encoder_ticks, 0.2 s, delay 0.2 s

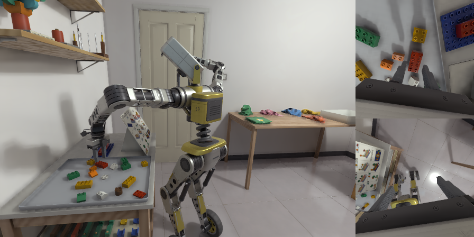R joints 148 46 -112 103 -47 103 -125, 345 -205 429, 0 0 -100, 0 -100 0, 110. L joints 61 110 -92 110 -91 59 25, 226 527 57, 0 0 -100, 42 -91 0, 40. Torso joints 382. Base. Camera -688 777 503, 72 -64 -25, -66 -75 1
3735,2570,776,3225,1511,3219,622,110,2740,3294,1002,3300,1013,2718,2334,40,382,0,0,2048

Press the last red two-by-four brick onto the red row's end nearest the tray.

3735,2570,776,3225,1511,3219,622,110,2729,3274,981,3283,1010,2690,2341,40,382,0,0,2048
